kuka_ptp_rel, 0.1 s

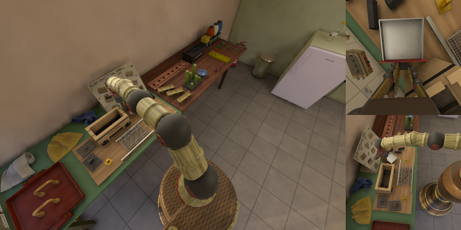R joints 0 43 49 24 -3 65 117, 796 -15 70, -2 -4 -100, -90 44 0, 22. Torso joints 238. Base. Camera 37 144 939, 43 -38 -82, -66 -76 1

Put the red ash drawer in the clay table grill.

PTP_REL {A1 0.02, A2 -1.83, A3 0.42, A4 -0.28, A5 0.08, A6 1.57, A7 -0.36}
GRIP(9.2)
SET_torso({t1 -0.9})
